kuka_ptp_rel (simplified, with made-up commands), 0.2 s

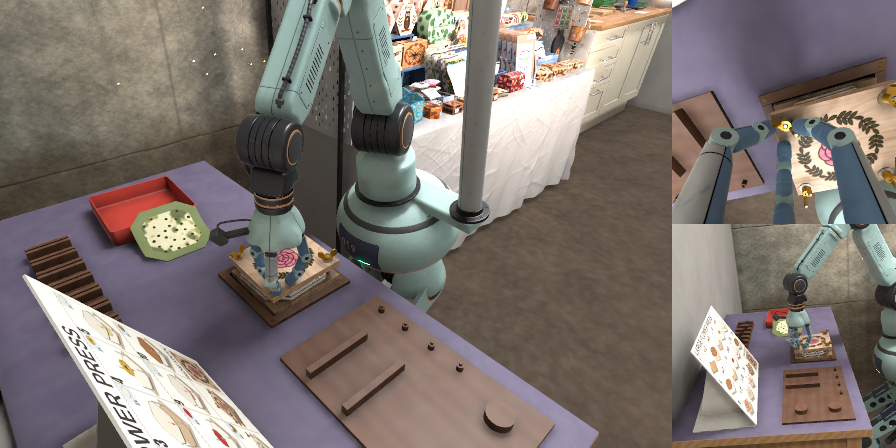R joints -23 10 114 -7 46 165, 375 157 67, 1 -1 -100, -73 -68 0, 21, tips 0 -18 147, 17 9 147, -15 9 147. Torso joints 149. Base. Camera 689 650 560, -56 -62 -54, -75 66 1

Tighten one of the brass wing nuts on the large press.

GRIP(6.3)
SET_thumb({thumb_x 0.0, thumb_y 0.9, thumb_z 0.2})
SET_index({index_x 2.1, index_y 1.1, index_z 1.7})
SET_middle({middle_x 1.1, middle_y -1.0, middle_z 0.0})
